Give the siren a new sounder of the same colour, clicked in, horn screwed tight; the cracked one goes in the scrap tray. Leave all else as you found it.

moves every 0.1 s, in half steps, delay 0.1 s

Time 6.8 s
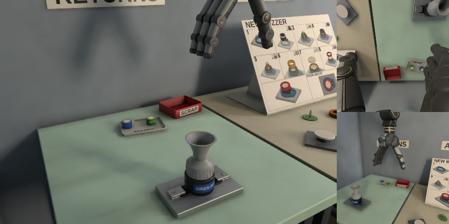C523 R537526415500600499409500459152t500408676i530590678m500590678r470590678e558402315

hold
Ri500503499r500503499
Ri500513494r500513494
Ri500520490r500520490
Ri500527483r500527483
Ri500521485r500521485
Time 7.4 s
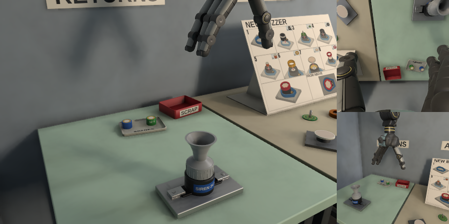C523 R537526415500600499409500459152t500408676i530606671m500590678r470606671e558402315

Ri500514489r500514489
Ri500507494r500507494
hold
hold
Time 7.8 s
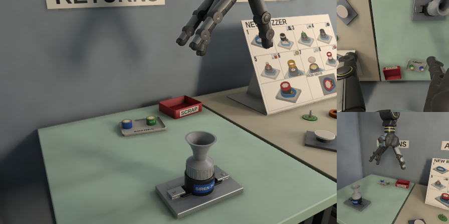C523 R537526415500600499409500459152t500407676i530624658m500590678r470624658e558402315

R496502492500522500500t500504500m500497500
R489506480502556500500t500507500m500493500
R483506472502578500500t500510500m500490500
R483508468500584500500t500510499m500490499
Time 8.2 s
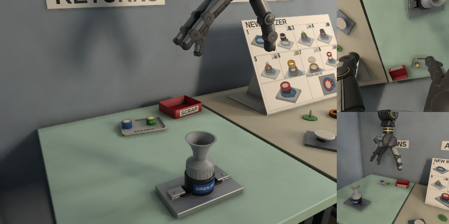C523 R536527412500600500401500484148t500413676i530624657m500584679r470624657e556402314

R485508470500584500500t500510499m500490499
R483508470500584502500t500508500m500490500
R483506470500584502500t500506500m500490500
R485508470500584500500t500506500m500489500
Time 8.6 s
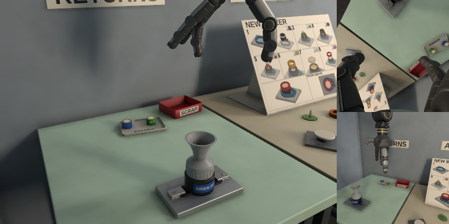C523 R533529406500600500411500545124t500424676i530624657m500571678r470624657e552400309

R485508472500582500500t500507500m500490500
R483508472500580502500t500508500m500495500
R485506472500580502500t500508499m500497500
R485508472498580500500t500503500
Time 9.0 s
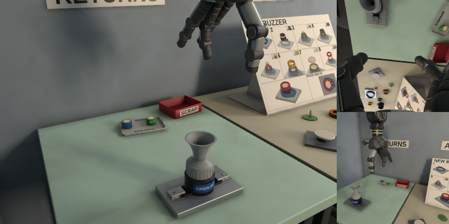C523 R529530400500600500453500588106t500432676i530624657m500561678r470624657e548398305

R483508472498580500500t500505501i500497503m500484500r500497503
R483508472500580502500t500499500i500501500m500499500r500501500
R485506470500580502500t500502500
R485506470500580500500t500503499i500501499r500501499
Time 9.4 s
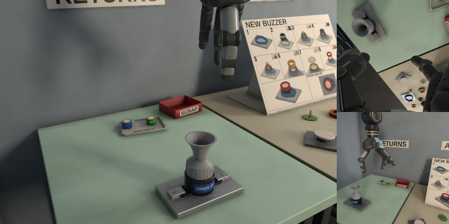C523 R526532394500600500511500599096t500435676i530625657m500555678r470625657e546397301

R485508472500582500500
R483508472500582500500
R485506472500580502500t500501500i500502498r500502498
R485508472500578502500
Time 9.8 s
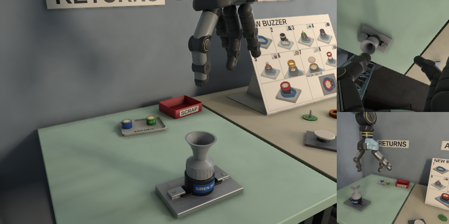C523 R523534388500600500566500575098t500438676i530623659m500559678r470623659e544396297

R485508472500578500500
R485506474498578500500
R485506474500578502500
R487508474500578502500
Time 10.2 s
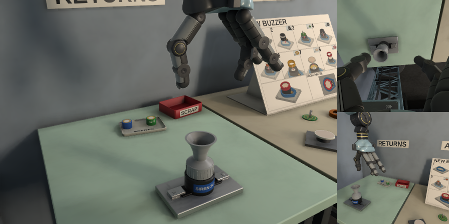C523 R520535382500600500596500527098t500438676i530623659m500559678r470623659e543396294

R485508472500576500500
R483508474498576500500
R485506472500578500500
R487506472500578502500
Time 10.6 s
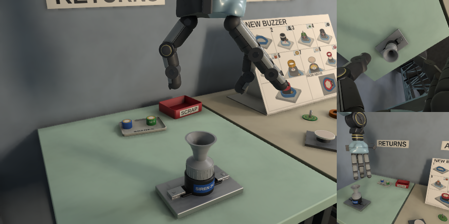C523 R517537377500600500595500470098t500438676i530623659m500559678r470623659e542395291

R485506472500578502500
R485508472498578500500
R485508474498576500500
R487506478500562500500
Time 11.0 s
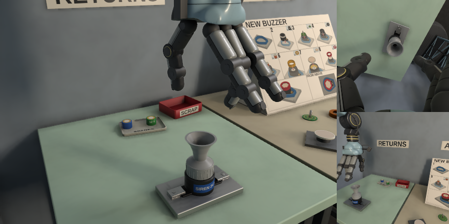C523 R514538371500600500569500427098t500438676i530623659m500559678r470623659e542395287

R494504488500532500500
hold
R500500502500500502500
hold
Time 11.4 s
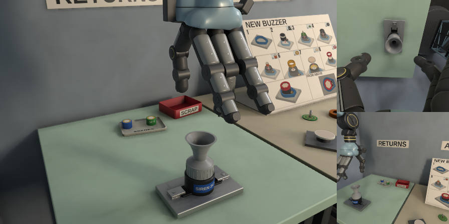C523 R513539368500600500546500411098t500438676i530623659m500559678r470623659e542394286

R500498500500500500500
hold
hold
R506530498t500503500i500502498m500497500r500502498
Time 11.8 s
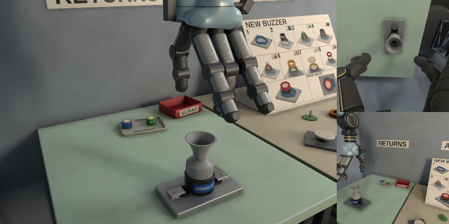C523 R513539369500600500546500411098t500438676i530623659m500559678r470623659e542394286

R510562496t500506500i500501499m500490500r500501499
R508592498t500501500i500502498m500499500r500502498
R502604498t500503500m500495500e478520587
R500600498t500500501i500504496m500503500r500504496
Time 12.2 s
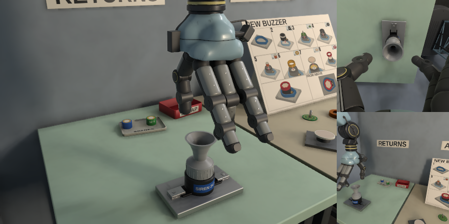C523 R514553368500600500546500411090t500441676i530622660m500554678r470622660e539396294

R502582500t500501500
R500546500t500499500
Rt500500499
hold
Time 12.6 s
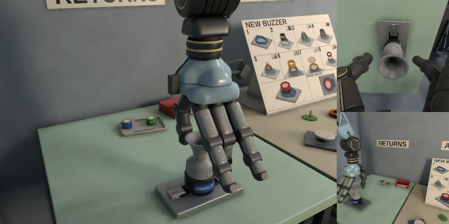C523 R514568368500600500546500411091t500441676i530622660m500556678r470622660e535401310

hold
R500516500t500501500i500503497m500498500r500503497e482506508
R500530498t500505500m500495500e471512521
R498534498t500508500m500491500e473514525
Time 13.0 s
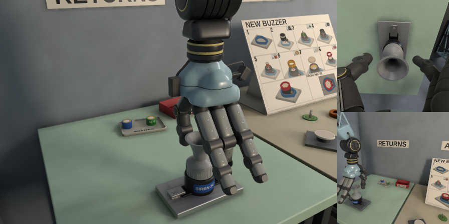C523 R514569368500600500546500411090t500442675i530621660m500555678r470621660e533401310

R500528500t500511500m500489500e481510523
R502520498t500512500m500489500e484508516
R500512500t500512500m500489500e486504508
Rt500512500m500488500e488502500
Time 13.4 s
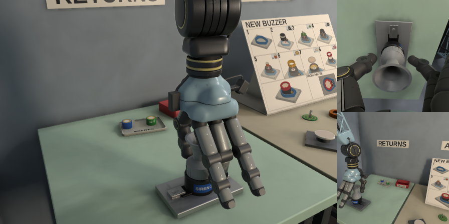C523 R514575368500600500546500411066t500453676i530621660m500543678r470621660e529403315

Rt500511500m500489500
Rt500503500i500503497m500495499r500503497
Rt500512498i500501499m500482495r500501499e490500496
Rt500522493i500498502m500466487r500498502
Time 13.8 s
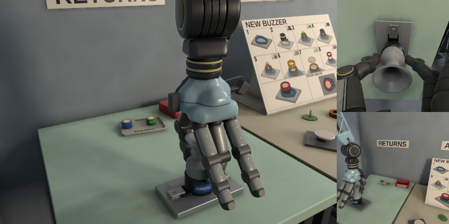C523 R514575368500600500546500411050t500461676i530620661m500535678r470620661e527404315

R500500500500498500500t500529490i500495504m500457482r500495504e488500496
R500498500500490500500i500493505r500493505e488500496
R500498500500476500500t500530490i500493505m500456481r500493505e496500498
R500498500500442500500i500492505r500492505
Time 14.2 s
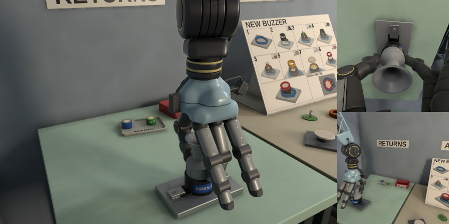C523 R514575368500600500550500413046t500463675i530614666m500533677r470613666e525404314

R500498500500410500500i500492505r500492505
R500498500500394498500i500492505m500457482r500492505
R500498498502390498500i500492504r500492504
R500498498502388500500
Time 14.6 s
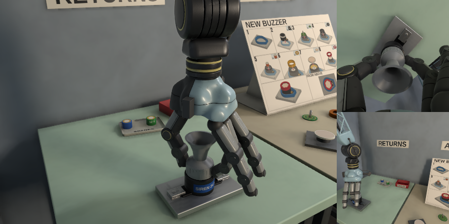C523 R514575368500600500591499458045t500464675i530605672m500533677r470604672e528404316

R500498498500390500500i500495502r500495502e542500511
R500498498500392500500i500494502r500495502
R500498498500394500500
R500498498500394500500
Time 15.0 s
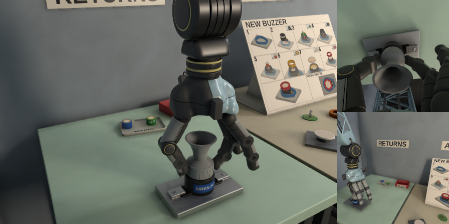C523 R514575368500600500593500537045t500464675i530596675m500533677r470597675e536404318

R500498498500394500500
R500498498500394500500
R500500498500394498500
R500500498500394498500e538506515
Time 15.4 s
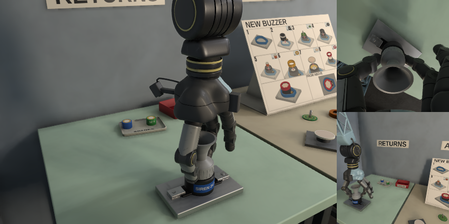C523 R514575368500600500540500592045t500464675i530594676m500533678r470596675e542404320

R500498498500396500500
R502498500500396500500
R500500498500394500500
R500500498500394500500
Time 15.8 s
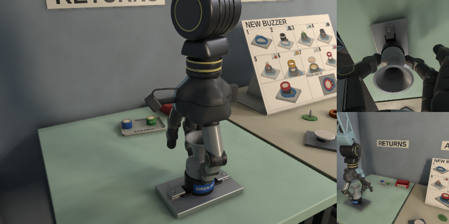C523 R514575368500600501464500593045t500465675i530594676m500534678r470596675e550405323

R500500500500394500500
R500500498500394498500e549514519
R500500498500396498500
R500500498500396500500
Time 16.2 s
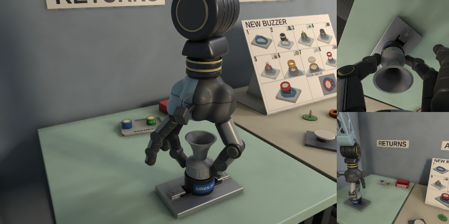C523 R514575368500600500408500540045t500465675i530594676m500534678r470596676e559407326

R500500498500394500500
R500500498500394500500
R500500498500396498500e557526525
R500500498500398498500
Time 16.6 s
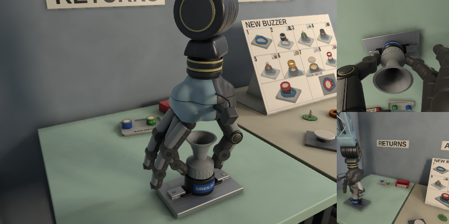C523 R514575368500600500407500464045t500464675i530594676m500533678r470596676e569411330

R500500498500400498500
R500500498500400500500
R500500498500400500500
R500500498500402498500e559540526
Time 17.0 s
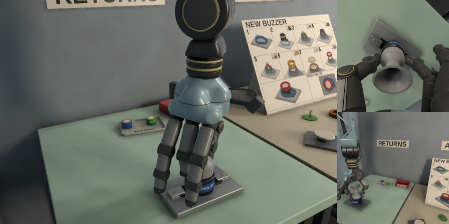C523 R514575368499600500456500410045t500464675i530594676m500533678r470596676e582417335

R500500498500404498500
R500500498500406500500
R500500498502408500500
R500500498502408500500
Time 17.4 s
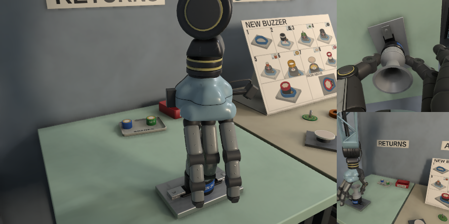C523 R514575368500600500525500403045t500464675i530594676m500533678r470596676e594426340

R500500498500408500500e547546523
R500500498500424500500
R500500498502460500500
hold
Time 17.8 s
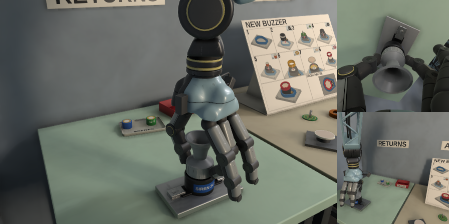C523 R514575368500600499575500434045t500464675i530594676m500533678r470596676e603435345

hold
Rt500523493m500463486r500499501
Rt500509498m500485497r500499500
Rt500499500m500500501r500500499
Rm500501500r500501500
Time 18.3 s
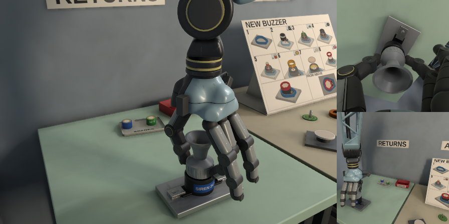C523 R514575368500600500576500435046t500464675i530594676m500534678r470595676e603435345

Rr500501500
R500502498500502500500t500500499m500500499
R500500498500512500500t500498500i500504498m500503500r500503498
R500500500500526500500t500494500i500511495m500507500r500511494
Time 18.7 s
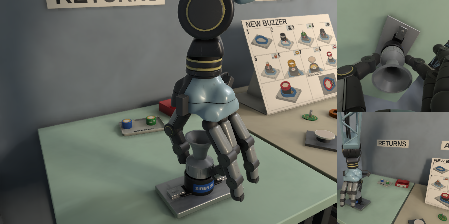C523 R514575368500600500575500434051t500461675i530595676m500536678r470596676e603435345

R500500500500554500500t500494500i500519490r500517490e480478491
R500500500500578500500t500494500i500516490m500504500r500516490
R500500500500592500500t500498500i500515490m500501500r500514491
R498498500500594502500t500500501i500511491r500510493
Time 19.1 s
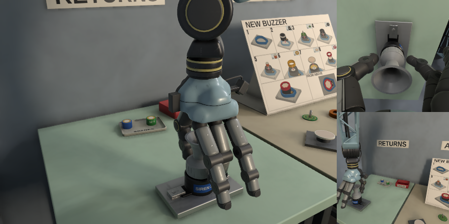C523 R514575368500600500539500408063t500455675i530613666m500542678r470613666e598430342

R500498500500596502500i500508494r500509493e453460475
R502498500500596500500i500505496
R500500500498596500500t500501500i500504497
R498500500500598502500
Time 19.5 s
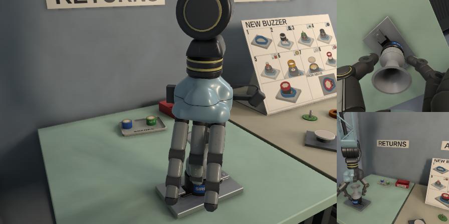C523 R514575368500600500469500405062t500456676i530623658m500542678r470624658e587421337

R500500500500600502500
R500498500500600500500e447470477
R500498500498602500500
R502498500498604500500
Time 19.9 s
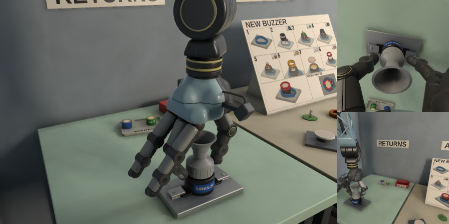C523 R514575368500600500413500451062t500456676i530625657m500542678r470624657e575414332

R500500500500604500500
R498500500500604500500
R500500500500604500500e455484481
R502498500500606500500
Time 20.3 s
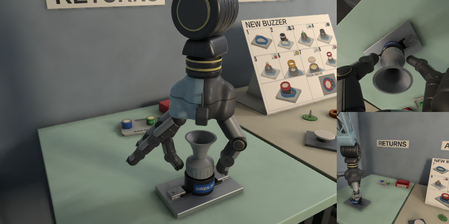C523 R514575368500600500404500527062t500456676i530625657m500542678r470624657e563409327

R502498500500606500500
R498500500500604502500
R498500500500604502500
R500500500500604500500
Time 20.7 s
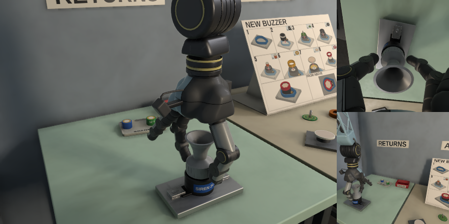C523 R514575368500600500451500587062t500456676i530625657m500542678r470624657e554406324

R500498500500604500500e466492489
R500500500500604500500
R502500500500604500500
R500500500500604500500
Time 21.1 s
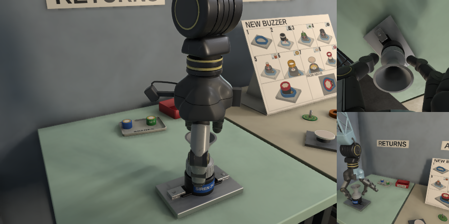C523 R514575368500600500526500596062t500456676i530625657m500542678r470624657e546404321

R500498500500604500500
R500500500500604500500
R498500500500604500500e474498489
R500500498500604500500
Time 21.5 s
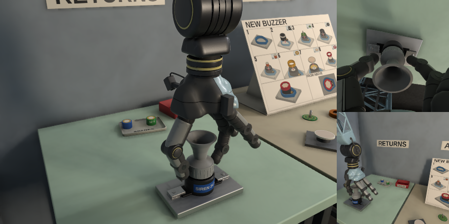C523 R514575368500600500586500550062t500456676i530625657m500542678r470624657e538404318

R502500500500606500500
R500500500500606500500
R498500500500604500500
R500500500500604500500
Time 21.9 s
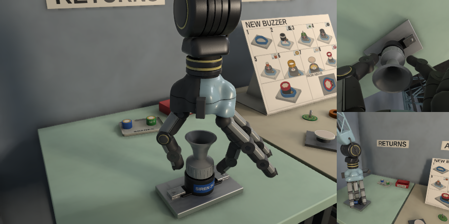C523 R514575368500600500597500474062t500456676i530625657m500542678r470624657e532403316

R500500500500604500500
R500500500500604500500e474500491
R500500500500576500500
R502500500500536500500
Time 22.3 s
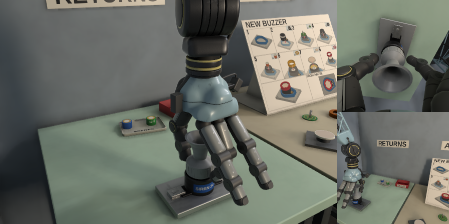C523 R514574368500600500552500415062t500456676i530625657m500542678r470624657e526404314

hold
hold
Rt500502500m500498500
R500500500500498500500t500506500m500495500
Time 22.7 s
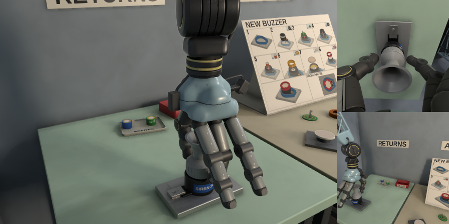C523 R514574368500600500545500411062t500456676i530625657m500542678r470624657e525404314

Rt500509500m500491500e490500496
R500500500500492500500t500501500m500499500
R498500500500458500500t500508499i500497503m500489498r500498502
R500500500500420500500t500518495i500493506m500475492r500494505
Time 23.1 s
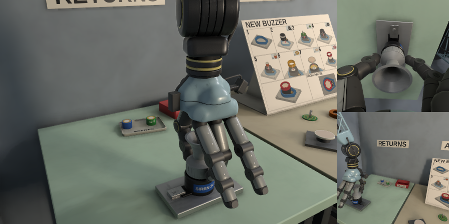C523 R514575368500600500550500414052t500461676i530625657m500536678r470624657e523404313

R500498500500402500500t500528491i500493506m500460484r500493506
R500498500500398500500t500529490i500492506m500459483r500492506
R500498500500398500500t500530490i500492506m500457482r500492506
R500498500502398500500i500492506r500492506
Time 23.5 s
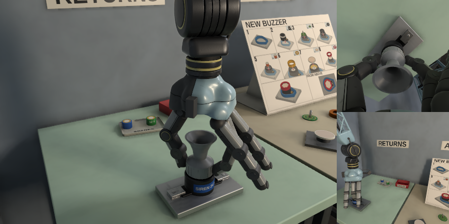C523 R514575368500600500595500468045t500464675i530616664m500533677r470616664e529404315

R500498500502398500500i500492505r500492505
R500498500500398500500i500492505r500492505
R500498500500398500500i500492505r500492505
R500498500500398500500i500492505r500492505
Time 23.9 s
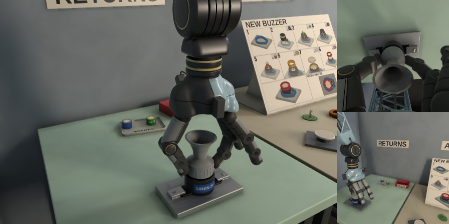C523 R514575368500600500591500542045t500465675i530606671m500533677r470606671e534403317

R500498500500398500500e536502511
R500498500500398500500
R500498500500398500500
R500498500500398500500
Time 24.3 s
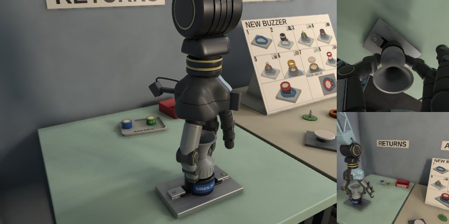C523 R514575368500600500537500593045t500465675i530600675m500533677r470600675e541404319

R500498500500398500500
R500498498500398500500e538504513
R500498498500396500500
R500498498500394500500
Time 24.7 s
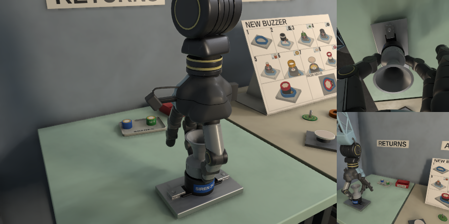C523 R514574368500600500463500593045t500465675i530600675m500534677r470599675e548405322

R500498498500392500500
R500498498500392500500e544512515
R500498498500394500500
R500498498500394500500
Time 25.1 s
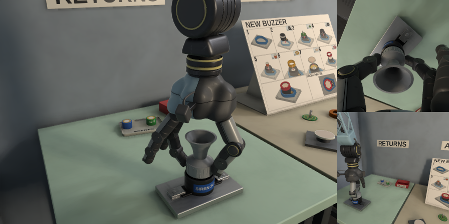C523 R514574368500600500408500538045t500465675i530600675m500534677r470599675e557407325

R500498498500394500500e551516519
R500500498500394500500
R500500498500396500500e555522521
R500498496500396498500
